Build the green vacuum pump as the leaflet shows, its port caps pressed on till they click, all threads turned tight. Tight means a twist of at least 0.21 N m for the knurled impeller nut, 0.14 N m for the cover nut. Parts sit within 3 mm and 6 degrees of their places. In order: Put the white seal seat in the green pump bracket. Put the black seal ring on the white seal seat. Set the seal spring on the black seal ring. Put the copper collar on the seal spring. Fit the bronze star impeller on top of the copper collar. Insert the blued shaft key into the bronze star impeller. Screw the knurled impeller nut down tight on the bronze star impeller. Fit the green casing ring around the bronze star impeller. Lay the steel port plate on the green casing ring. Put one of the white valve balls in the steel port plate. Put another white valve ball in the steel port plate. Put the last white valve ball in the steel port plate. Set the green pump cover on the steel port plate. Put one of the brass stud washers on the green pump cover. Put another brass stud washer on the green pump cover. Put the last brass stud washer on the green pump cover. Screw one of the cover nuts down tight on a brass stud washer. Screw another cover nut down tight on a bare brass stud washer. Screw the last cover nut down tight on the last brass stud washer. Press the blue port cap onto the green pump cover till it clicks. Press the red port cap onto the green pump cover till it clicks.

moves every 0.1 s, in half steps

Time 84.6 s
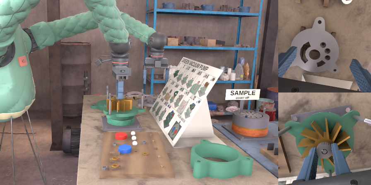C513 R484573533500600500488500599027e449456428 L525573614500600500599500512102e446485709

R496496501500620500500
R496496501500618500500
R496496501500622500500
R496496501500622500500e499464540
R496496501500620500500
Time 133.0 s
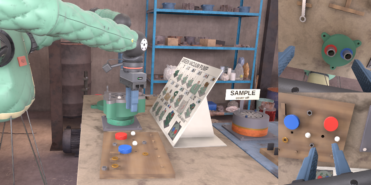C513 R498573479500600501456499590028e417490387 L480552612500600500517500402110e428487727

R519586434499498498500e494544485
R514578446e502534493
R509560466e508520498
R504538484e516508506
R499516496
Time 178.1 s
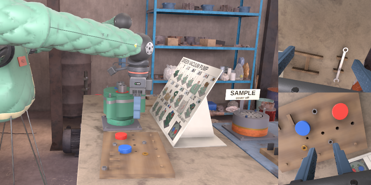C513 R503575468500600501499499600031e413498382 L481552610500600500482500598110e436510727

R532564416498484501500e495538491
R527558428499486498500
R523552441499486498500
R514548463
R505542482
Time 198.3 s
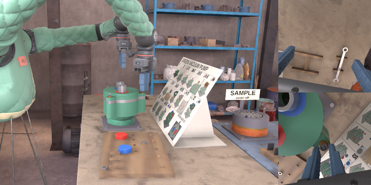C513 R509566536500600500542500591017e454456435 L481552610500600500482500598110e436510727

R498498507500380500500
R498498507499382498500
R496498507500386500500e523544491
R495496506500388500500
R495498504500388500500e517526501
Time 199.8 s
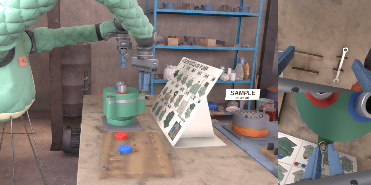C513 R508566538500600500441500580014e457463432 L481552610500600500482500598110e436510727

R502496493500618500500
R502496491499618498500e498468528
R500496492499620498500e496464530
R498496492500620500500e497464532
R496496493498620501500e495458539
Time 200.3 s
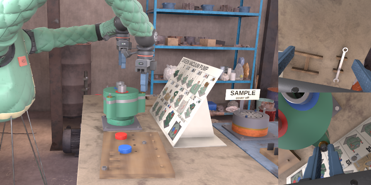C513 R508566536500600500540500592014e454454437 L481552610500600500482500598110e436510727

R496496493500598500510e497466534
R496496495500554500503e502484522
R499496498498498501500e518528491
R500496500498440501500e528566467
R502498499499402498500
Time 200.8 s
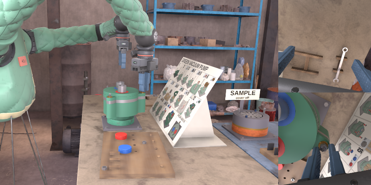C513 R508566536500600500562501578017e454454436 L481552611500600500482500598110e436510727

R501498502500388500500e527556478
R498498507500384500500
R498498509500382500500
R496498509500380500500e523544491
R495498506500386500500e518532499
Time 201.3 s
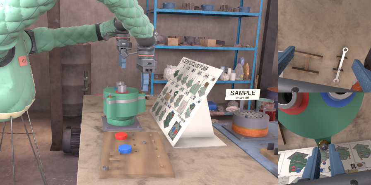C513 R509566537500600500466500594017e457465431 L481552610500600500482500598110e436510727

R495498504500392500500
R493496504500386500500
R493498504500394500492
R495498504500434500500
hold
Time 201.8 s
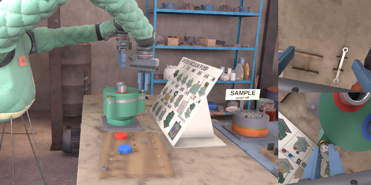C513 R508566538500600500406500535013e459469429 L481552610500600500482500598110e436510727

hold
hold
hold
R501498498500546500490e507498509
R503498497500592500500
R505498494500618500500e502476520
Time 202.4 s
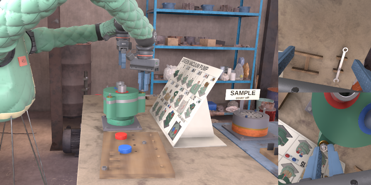C513 R508566538500600500419500559013e458467430 L481552610500600500482500598110e436510727

R502498493499622498500
R502498493499622498500
R500498492500622500500e497468526
R498498492500622500500e497470526
R497498490500620500500e498468528
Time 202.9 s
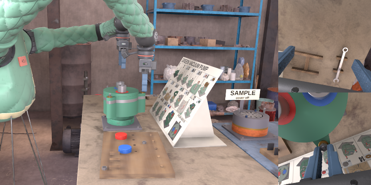C513 R509566536500600500512500599012e455458434 L481552610500600500482500598110e436510727

R495498491500618500500e497464532
R494498493498612501510e497462534
R494498495498570501505
R497496497500528500500
hold
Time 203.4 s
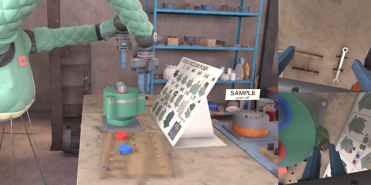C513 R508566535500600500576500565017e452450439 L481552610500600500482500598110e436510727

R498496499500492500500
R499498502498452501500
R501498504500410500500
R502498506500386500500
R502498506500384500500e526554482
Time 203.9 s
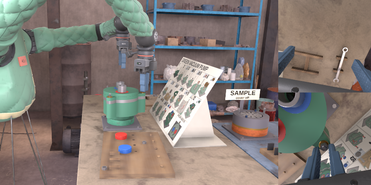C513 R509566536500600500533500594017e454456435 L481552610500600500482500598110e436510727

R498498507500384500500
R498498507500382500500
R495496506500380500500e521544488
R493496506500382500500
R493498504500384500500
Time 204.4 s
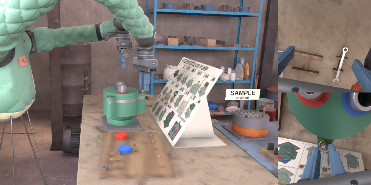C513 R508566538500600500435500576017e458466430 L481552610500600500482500598110e436510727

R493498504500390500492e519540493
R495498504500426500500
hold
hold
R500498500502508499495
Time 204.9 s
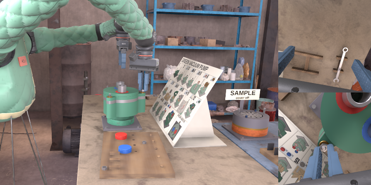C513 R508566538500600500406500533012e459470429 L481552610500600500482500598110e436510727

R501498498502546499500
R503498497499590498500e503480518
R505498494498616499500
R503498495500620500500
R502498493500620500500e499470525
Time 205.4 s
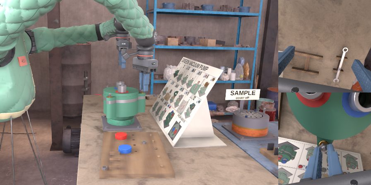C513 R508566537500600500451500587012e457464431 L481552610500600500482500598110e436510727

R502498491498618501500
R500498492498618501500e499470525
R498498492498620499500e498466528
R496498493499620498500e495462533
R496498493500610500510e495460535
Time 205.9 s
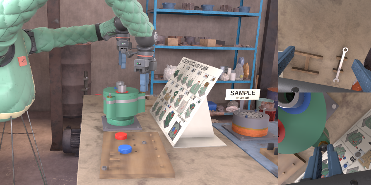C513 R508566536500600500552500585012e454454436 L481552610500600500482500598110e436510727

R496498495498570501505e501476527
hold
R498496499499504498500
R498496499499492498500
R498496501500454500500
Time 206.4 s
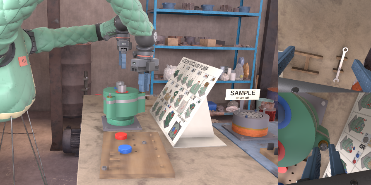C513 R508566535500600500575500567017e453450438 L481552610500600500482500598110e436510727

R499498504500410500500
R502498506500386500500
R502498506500380500500e528556482
R500498506500382500500
R497498505500382500500
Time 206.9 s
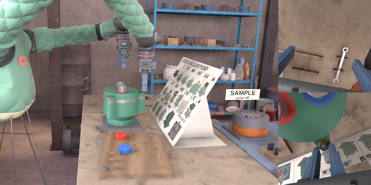C513 R509566537500600500493500600017e456460433 L481552610500600500482500598110e436510727

R493498506500380500500e522546490
R494496508500382500500e522546490
R493498506500382500500e520544490
R493498504500388500492e517536495
R494498502500428500500e514528498
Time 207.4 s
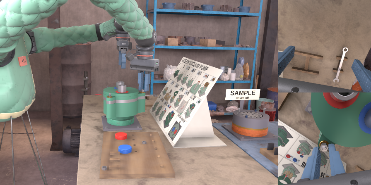C513 R508566538500600500410500544014e459470429 L481552610500600500482500598110e436510727

hold
hold
R499498498500508500500
R501498498500546500490
R503498497500590500500
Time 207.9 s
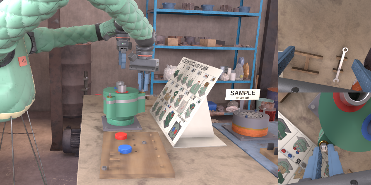C513 R508566538500600500410500544013e459470429 L481552610500600500482500598110e436510727

R503498495500614500500e502476522
R502498493500620500500
R502498491500620500500
R500498492500620500500e497468526
R500498492500618500500e499470525
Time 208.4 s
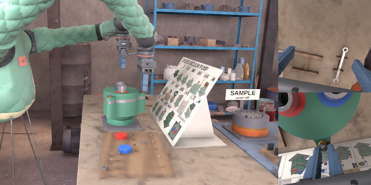C513 R509566537500600500491500600013e456461433 L481552610500600500482500598110e436510727

R498498492500618500500e498466528
R495498491499616498500e496464530
R494498493499612498510
R496498495498572501504
R497498497
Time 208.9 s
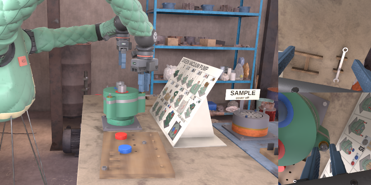C513 R508566535500600500575500567023e453451438 L481552610500600500482500598110e436510727

R496496499500504500500
R496496499
hold
R498498501500492500500
R501498502500454500500
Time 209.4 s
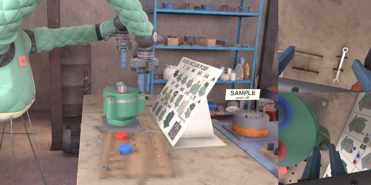C513 R508566535500600500575500566017e453451438 L481552610500600500482500598110e436510727

R503498503500410500500
R502498506500386500500e526552480
R502498506500382500500
R498498507500380500500
R497496505500380500500e523550485
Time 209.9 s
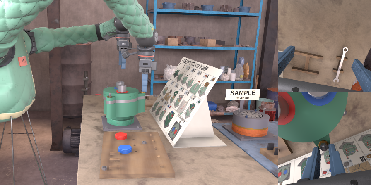C513 R509566537500600500492500600017e456460433 L481552610500600500482500598110e436510727

R495498506500382500500
R495498506500380500500
R493498506500380500500e518538489
R491498505500388500491e518540491
R494498502500430500500
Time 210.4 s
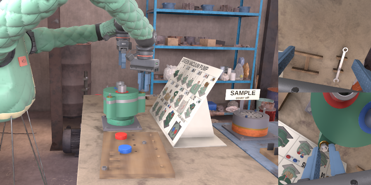C513 R508566538500600500411500545017e459470429 L481552610500600500482500598110e436510727

R496498501500470500500
hold
hold
hold
R502496499500548500500
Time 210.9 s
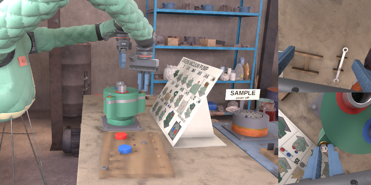C513 R508567538500600500406500534013e459471428 L481552610500600500482500598110e436510727

R503496497500594500500e503482516
R505496496499618498500
R505496494499618498500e500474521
R502496493499622498500
R502496491499620498500
